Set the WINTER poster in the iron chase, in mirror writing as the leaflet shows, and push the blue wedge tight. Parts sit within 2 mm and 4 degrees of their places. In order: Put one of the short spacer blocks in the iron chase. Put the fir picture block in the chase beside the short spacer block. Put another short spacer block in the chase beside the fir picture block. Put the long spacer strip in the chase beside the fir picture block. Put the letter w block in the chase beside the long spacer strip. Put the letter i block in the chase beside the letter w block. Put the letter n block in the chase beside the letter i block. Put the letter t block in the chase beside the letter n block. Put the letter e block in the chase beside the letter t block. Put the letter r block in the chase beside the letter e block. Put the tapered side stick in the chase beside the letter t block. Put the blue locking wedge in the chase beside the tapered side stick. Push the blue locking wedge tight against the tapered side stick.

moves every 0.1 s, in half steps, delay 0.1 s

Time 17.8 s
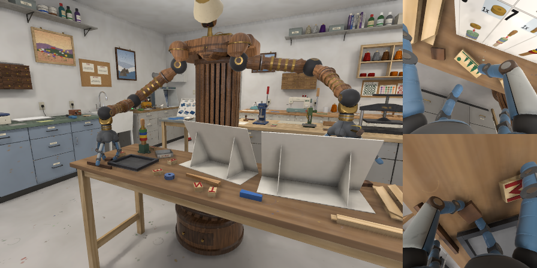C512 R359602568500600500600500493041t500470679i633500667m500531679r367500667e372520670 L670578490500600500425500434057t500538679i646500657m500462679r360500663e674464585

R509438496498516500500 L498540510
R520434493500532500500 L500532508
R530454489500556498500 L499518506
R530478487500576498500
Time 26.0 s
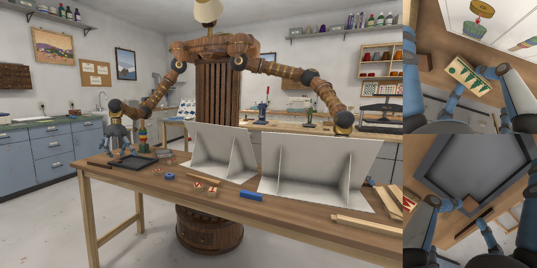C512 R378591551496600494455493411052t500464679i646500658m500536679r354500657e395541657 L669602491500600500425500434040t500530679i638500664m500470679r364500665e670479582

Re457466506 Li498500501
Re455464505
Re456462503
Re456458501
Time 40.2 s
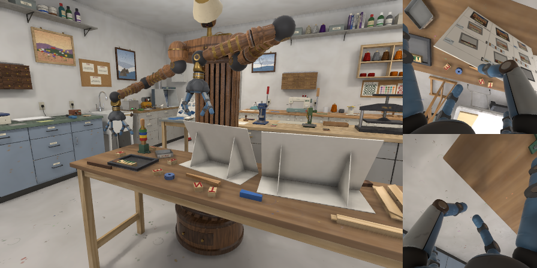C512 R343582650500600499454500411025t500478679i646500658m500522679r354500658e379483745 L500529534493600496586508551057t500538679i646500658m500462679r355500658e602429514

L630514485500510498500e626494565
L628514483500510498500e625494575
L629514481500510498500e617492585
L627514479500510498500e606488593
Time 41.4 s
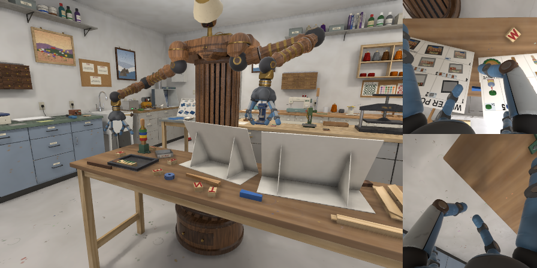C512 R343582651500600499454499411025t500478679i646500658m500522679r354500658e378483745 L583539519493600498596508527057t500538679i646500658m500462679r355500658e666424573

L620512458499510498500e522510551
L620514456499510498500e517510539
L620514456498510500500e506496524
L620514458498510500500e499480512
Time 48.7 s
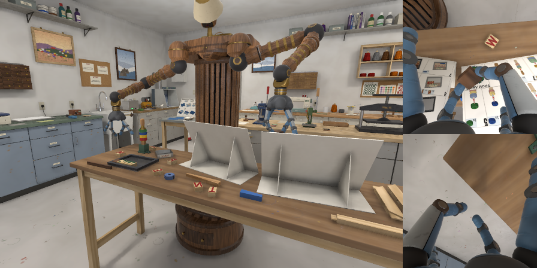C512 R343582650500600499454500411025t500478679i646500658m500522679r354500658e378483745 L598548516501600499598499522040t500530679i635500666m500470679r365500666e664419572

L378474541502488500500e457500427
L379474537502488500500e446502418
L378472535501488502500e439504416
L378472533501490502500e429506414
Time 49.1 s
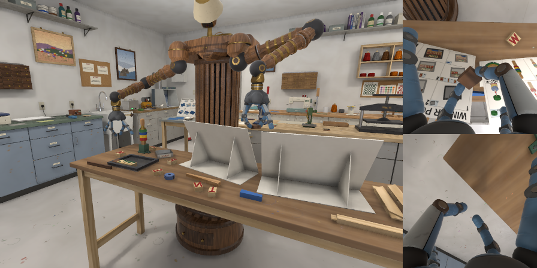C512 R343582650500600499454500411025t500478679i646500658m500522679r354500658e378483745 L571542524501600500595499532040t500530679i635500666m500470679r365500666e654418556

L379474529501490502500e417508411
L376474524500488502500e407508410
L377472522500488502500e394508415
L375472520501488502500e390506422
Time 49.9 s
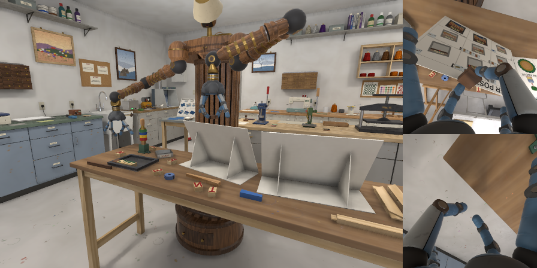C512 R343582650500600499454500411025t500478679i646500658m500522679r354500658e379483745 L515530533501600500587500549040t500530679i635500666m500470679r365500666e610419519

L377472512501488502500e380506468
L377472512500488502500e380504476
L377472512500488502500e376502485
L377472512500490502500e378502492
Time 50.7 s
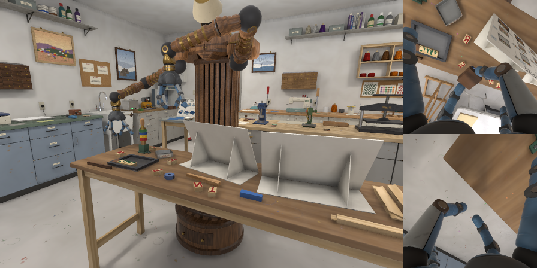C512 R343582650500600499454500411025t500478679i646500658m500522679r354500658e379483745 L462519537501600501578499563040t500530679i635500666m500470679r365500666e556420511

L377502512499486504500e383526522
L384526512497484503500e386536527
L399558509498482501500e396552527
L418586506499482504500e409568524
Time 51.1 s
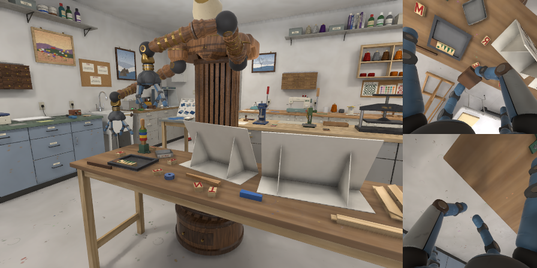C512 R343582651500600499454500411025t500478679i646500658m500522679r354500658e379483745 L431520539501600501569499573040t500530679i635500666m500470679r365500666e530425515

L445608505499484504500e436576517
L470622503499486504500e453576513
L490628499497486503500e469578509
Re497502495 L500630498497488503500e480578507
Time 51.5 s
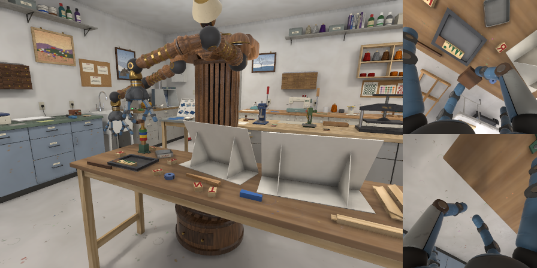C512 R343582650500600499454500411025t500478679i646500658m500522679r354500658e379483745 L416542540501600501559498581040t500530679i635500666m500470679r365500666e514440520

L506630500499488504500e483578508
L506630500499488504500e482580512
L507620498499490504500e486578513
L506606500499490504500e490570514
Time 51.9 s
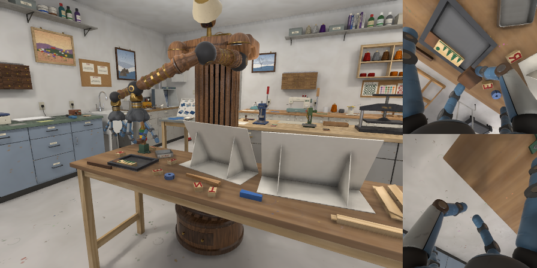C512 R343582650500600499454500411025t500478679i646500658m500522679r354500658e379483745 L416571540501600501551499586040t500530679i635500666m500470679r365500666e509457522

L506578500e488554514
L506550500498496501500
L506524500
hold
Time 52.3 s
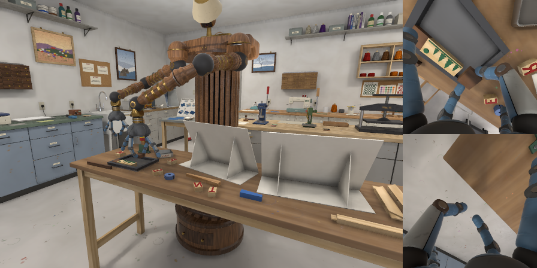C512 R343582650500600499454500411025t500478679i646500658m500522679r354500658e379483745 L416589540500600501546500589040t500530679i635500666m500470679r365500666e507468524

hold
hold
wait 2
L504498501
L506498501
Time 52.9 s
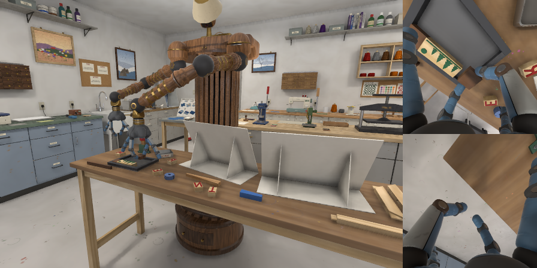C512 R343582650500600499454500411025t500478679i646500658m500522679r354500658e379483745 L416590540499600500546500589040t500530679i635500666m500470679r365500666e507469524

hold
hold
hold
L501524494
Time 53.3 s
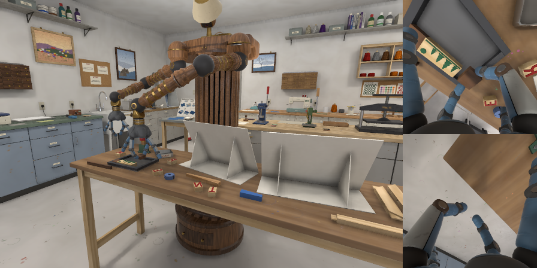C512 R343582650500600499454500411025t500478679i646500658m500522679r354500658e379483745 L416590540499600500546500589040t500530679i635500666m500470679r365500666e507469524

L501548490501500502500
L499538496
L496510501
L497502505i501500500m500503499r499500500
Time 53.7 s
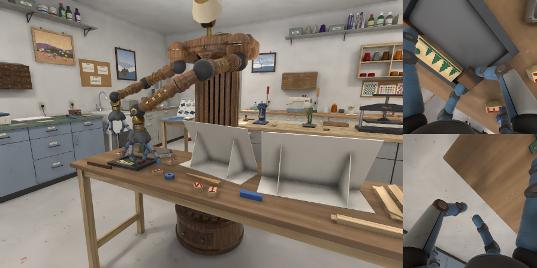C512 R343582650500600499454500411025t500478679i646500658m500522679r354500658e379483745 L416597539499600501546500589040t500530679i635500666m500470679r365500666e507475525

L501506502e487504509
L504510501r499500500
L504508499m501503499
hold
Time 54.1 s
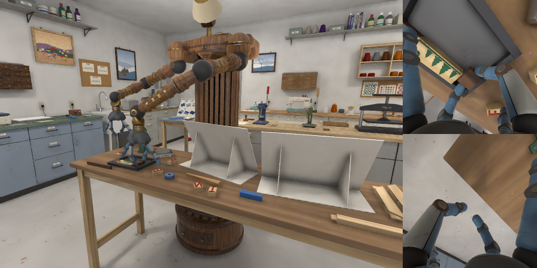C512 R343582651500600499454500411025t500478679i646500658m500522679r354500658e379483745 L415599539498600501546500589041t500530679i637500665m499469679r364500666e506475526

Lr499500499
hold
hold
L502506500498498500500r501500500
L502514500t500498499m500503499r501500500
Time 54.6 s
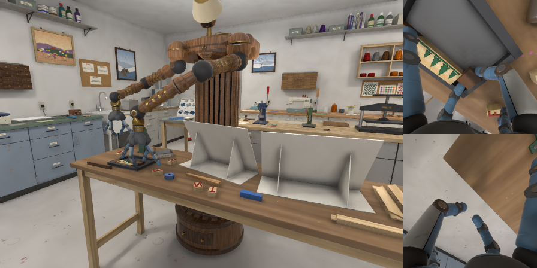C512 R343582650500600499454500411025t500478679i646500658m500522679r354500658e379483745 L416599539498600501546500589041t500530679i636500666m500469679r363500665e506475526

L503510503t500499500m500501500
Lt500501500m500499500r499500500
Lt500502500m500499500r499500500
Lt500502500m500498500
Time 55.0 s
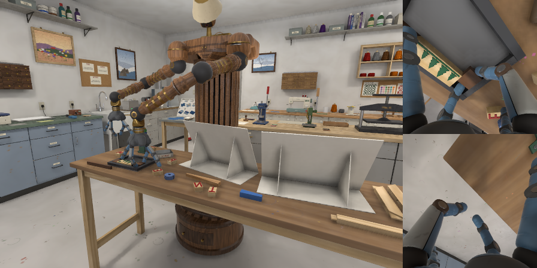C512 R343582650500600499454500411025t500478679i646500658m500522679r354500658e379483745 L416601539499600500545501589042t500530679i637500665m500469679r363500665e506477527

L502500500t500503500m500497500
Lt500504500m500496500
hold
L504498501499500498500
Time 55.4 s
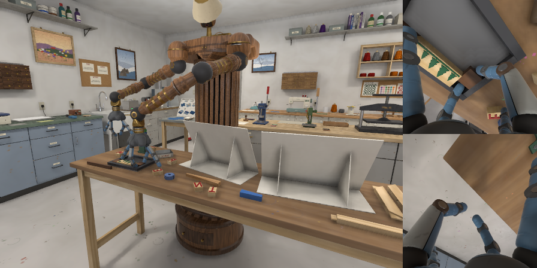C512 R343582650500600499454500411025t500478679i646500658m500522679r354500658e379483745 L415602539498600500545501589048t500534679i637500665m500466679r363500665e506477527

hold
L502498500498500500500m500499500
L502494500486500505500i498500501
L502488500477500511500
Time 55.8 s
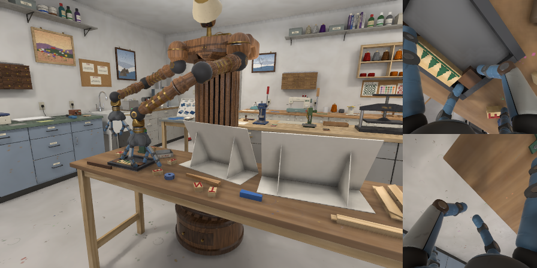C512 R343582650500600499454500411025t500478679i646500658m500522679r354500658e379483745 L416601539499600500545501589051t500536679i637500665m500465679r363500665e505477527

L498488493482500508500e484476504
L494494484i503499498r498500498e485494509
L489498477i506500496r496500497e492506508
L489498477r496500497e492510508
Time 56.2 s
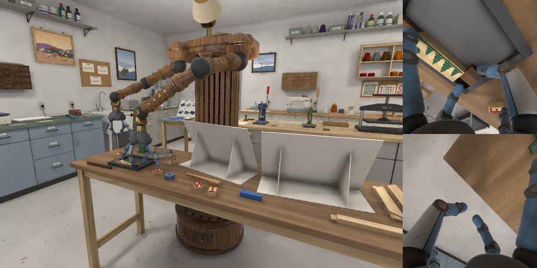C512 R343582651500600499454500411025t500478679i646500658m500522679r354500658e379483745 L414600537494599488545514588052t500536679i636500666m500464679r363500665e504472527

L494498484i503500497r496500497e494508507
L498498491e492506506
L500498494i503500497r497500498
L500498494i503500498
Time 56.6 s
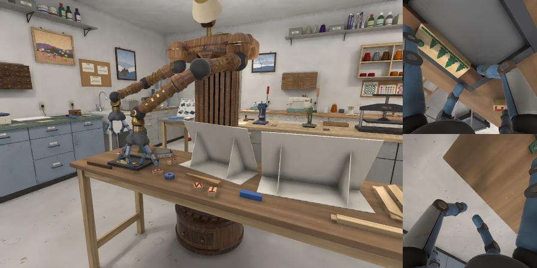C512 R343582650500600499454500411025t500478679i646500658m500522679r354500658e379483745 L412600533495599488545513588051t500536679i639500664m500465679r358500661e503473528

L504498501i506500495
L508498510r498500498
hold
Li503500498r496500497
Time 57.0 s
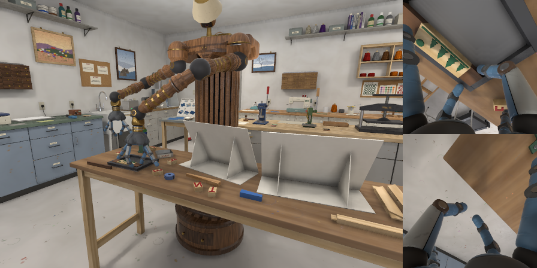C512 R343582650500600499454500411025t500478679i646500658m500522679r354500658e379483745 L413600533494599488545513588052t500536679i642500661m500464679r358500661e503473528

L503498503i502500498r496500496
Li502500498r497500498
R502498499 L504494501
R505498481e475484477 L502476500504500499500i504500496
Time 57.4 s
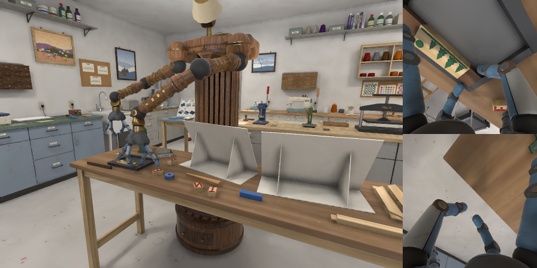C512 R343582650500600499454500411025t500478679i646500658m500522679r354500658e379483745 L413600534494599488545513588052t500536679i643500660m500464679r354500658e503473528

R506500458e455470458 L502452500509502496500t500502499m500497500
R507500432e448486437 L502422500509508496500t500505499m500494500r499500499
R511502408 L502398500507514498500t500505500m500495500
R514500394 L502382499505518497500e517432482
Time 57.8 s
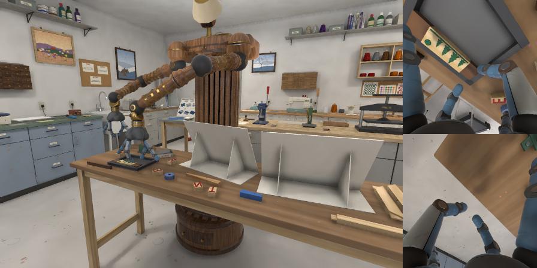C512 R344582644500600499454500411025t500478679i646500658m500522679r354500658e371479737 L413593534496600492546509588054t500537679i643500660m500463679r355500659e506467525

R515500384500498500500 L504374501502522499500e514422485
R513502384 L504370501500526498500
R515502382 L510372501500526498500e521428489
R515502382 L529376499500528498500e535430484
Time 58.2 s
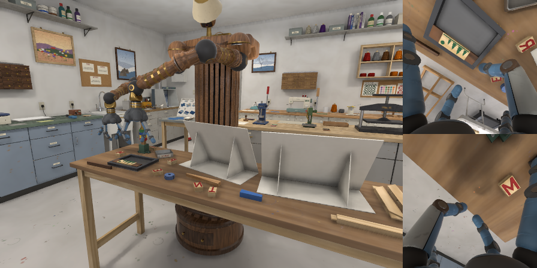C512 R347583617501600500455501411025t500478679i646500658m500522679r354500658e362484716 L413563534495600495562507579062t500541679i643500660m500459679r355500659e511450520

R514500382 L548382498500530500500e553432478
R514500382 L578404493502532499500e573438473
R514500382 L602428489502532499500e592448470
R515502382500498502500 L619456487500530498500e605464469
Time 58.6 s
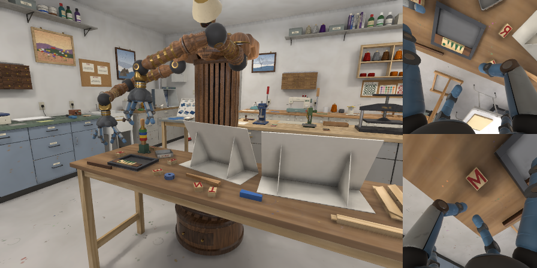C512 R349584593501600500455501411025t500478679i646500658m500522679r354500658e356488691 L420541533494600495576508565062t500541679i643500660m500459679r355500659e524434515

R515502382 L627478487500528498500e606478473
R513502384 L629492487500524498500e611482479
R511502385 L629498487502524499500e611486485
R510500395497498503500 L631500488502524499500e618486491
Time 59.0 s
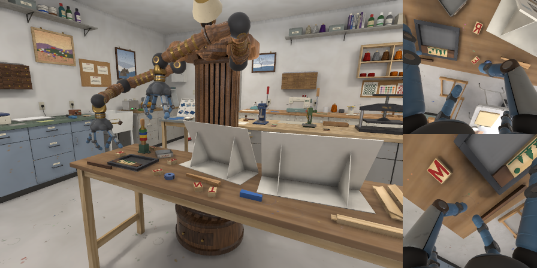C512 R352585567501600501455502411025t500478679i646500658m500522679r354500658e356490665 L446533531493600496588508546062t500541679i643500660m500459679r355500659e550426510

R510500412 L631498488500524498500e618488497
R508498436 L631498490500524498500e618492505
R504498460 L629500489500524498500e621492512
R501498482 L629500487500524498500e623490521
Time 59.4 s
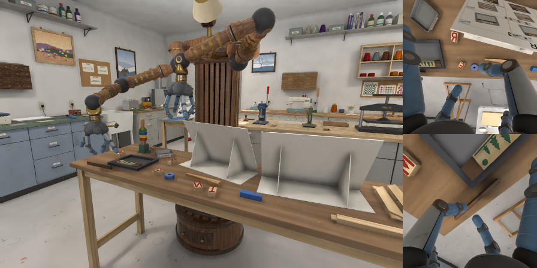C512 R355586545501600501456501410025t500478679i646500658m500522679r354500658e360490645 L474532528493600498595508529062t500541679i643500660m500459679r355500659e577422510

R501496496 L629498487500524498500e620488531
L629500487500524498500e620490539
L629500487500522498500e620494547
L627500487500522498500e616490556
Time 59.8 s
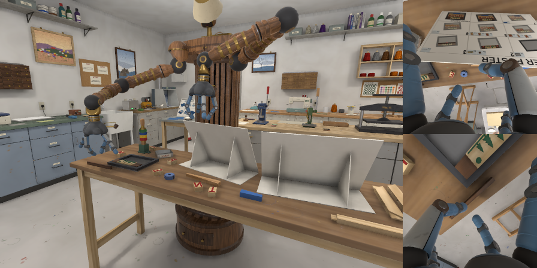C512 R355586541500600500456500410025t500478679i646500658m500522679r354500658e361490643 L506533525493600499599507508062t500541679i643500660m500459679r355500659e606418518

L625500488500522498500e610496563
L608500490500520498500e607530558
L588500494500516498500e589538549
L567500494500512498500e554514539
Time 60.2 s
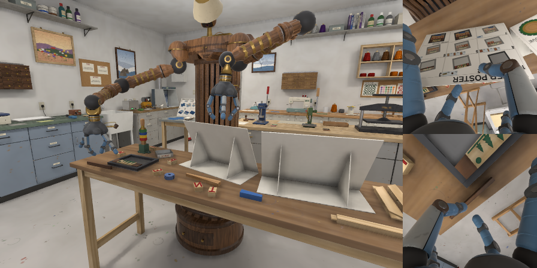C512 R355586541500600500456500410025t500478679i646500658m500522679r354500658e361490643 L530533523493600500599507493062t500541679i643500660m500459679r355500659e633419533

L547500495500508498500e530498526
L523500500500504498500
hold
hold
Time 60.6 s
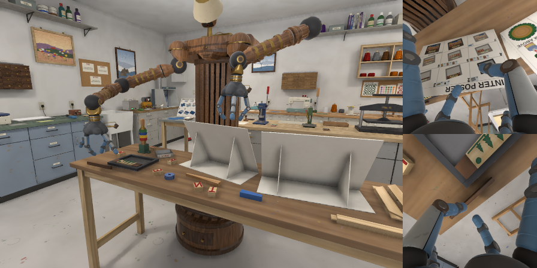C512 R355586541500600500456500410025t500478679i646500658m500522679r354500658e361490643 L544533522493600501598507484062t500541679i643500660m500459679r355500659e642421541

hold
hold
hold
R499498504
R497498503 L499498504
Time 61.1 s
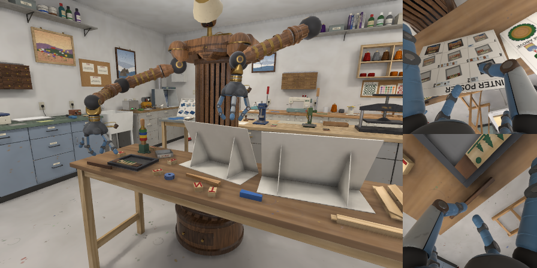C512 R355586541500600500456500410025t500478679i646500658m500522679r354500658e361490643 L544533522493600501599507484062t500541679i643500660m500459679r355500659e642421540

hold
hold
hold
R499522504t500501500m500499500
R494548507
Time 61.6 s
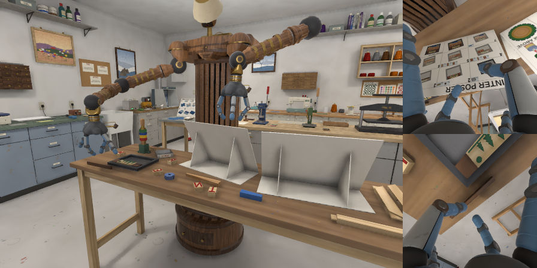C512 R355586541500600500456500410025t500478679i646500658m500522679r354500658e361490643 L543533522493600501599507484062t500541679i643500660m500459679r355500659e642421540

R494560507e516528487 L500500502
R497558505e516526486
R500552502e517524484
R501540502
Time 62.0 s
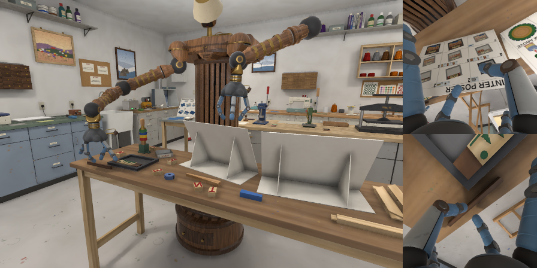C512 R354596542500600500456500410023t500479679i646500658m500521679r354500658e363496641 L543533522493600501599507484062t500541679i643500660m500459679r355500659e642421540

R500520502
hold
hold
R501498502t500502500m500497500
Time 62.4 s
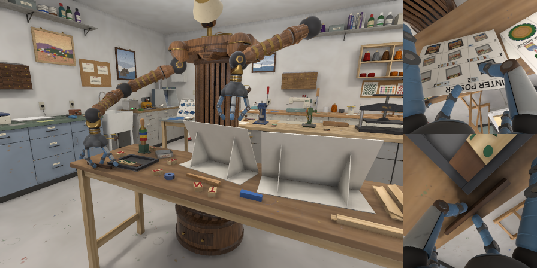C512 R354604542500600500456500410023t500479679i646500658m500521679r354500658e365498640 L543533522493600501599507484062t500541679i643500660m500459679r355500659e642421540

Rt500505500m500495500
Rm500495500
Rt500505500m500494500
Rt500505500m500494500
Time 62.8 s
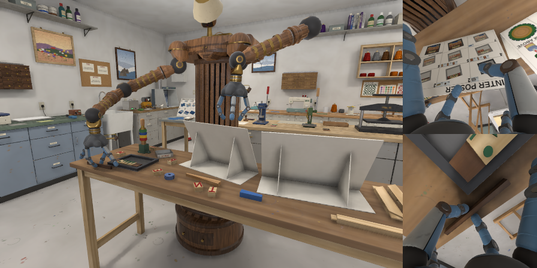C512 R354604542500600500456500410014t500484679i646500658m500517679r354500658e365498640 L543533522493600501599507484062t500541679i643500660m500459679r355500659e642421540

Rt500505500m500494499
Rt500501499m500497498
Rt500502498i497500503m500495497r503500503
Ri494500505r506500505
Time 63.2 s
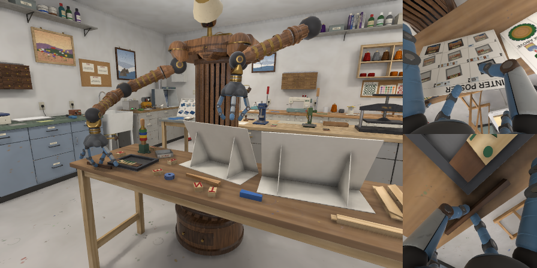C512 R354603542500600500456500410009t500486679i646500658m500514680r354500658e365498640 L543533522493600501599507484062t500541679i643500660m500459679r355500659e642421540

Rm500496498r507500506
Rr504500503
Ri496500503r504500503
hold
R500494502i496500503r503500502 L503498505500502500500
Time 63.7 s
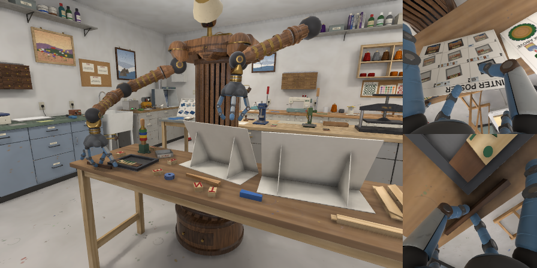C512 R354604542500600500456500410009t500486679i639500663m500514679r361500663e365498640 L543533522493600501599507484062t500541679i643500660m500459679r355500659e642421540

R500474502 L517498515500506500500
R505450503 L537500526500510500500
R526428511e482470516 L561504536500516500500e543494548
R554422516e480468524 L583512540498524500500e556494566
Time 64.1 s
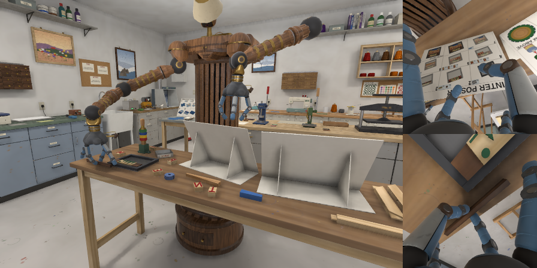C512 R354598542500600500456500410009t500486679i636500666m500514679r364500666e363496642 L547533525494600502598507480062t500541679i643500660m500459679r355500659e645420544

R589448523500502498500e488488522 L598528529498528500500e564504574
R616480530500502498500e499508518 L604544514498530500500e558514572
R630498531500502498500e505520512 L602558495499530498500e547522559
R628502531e507522504 L596564479497530497500e536528544
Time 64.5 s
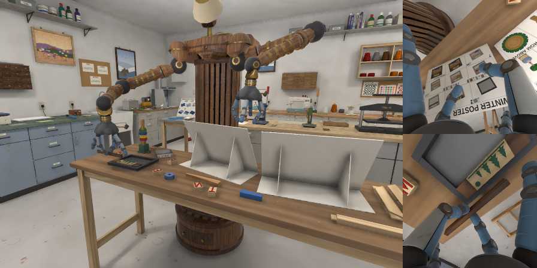C512 R372587547500600499455499411009t500486679i636500666m500514679r364500666e360493649 L567539531494600502591506460062t500541679i643500660m500459679r355500659e659421561

R619502528502502499500e511522499 L593566474497528497500e529528538
R605504527e512520493 L591564476497528497500e525526533
R573510521 L581556481497524497500e518524525
R540516512504500501500 L566544484496520499500e514520520
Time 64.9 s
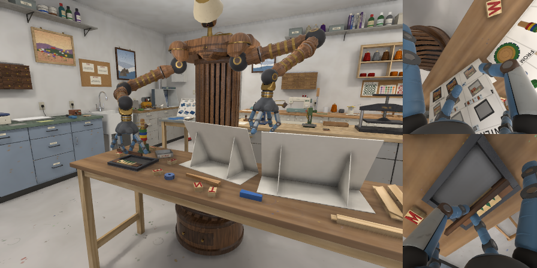C512 R398587553499600499454499411009t500486679i636500666m500514679r364500666e362497650 L589554526495600502580505440062t500541679i643500660m500459679r355500659e666427572

R517514506 L549532488496514499500e509516513
L533522492497510497500
L517510498
hold
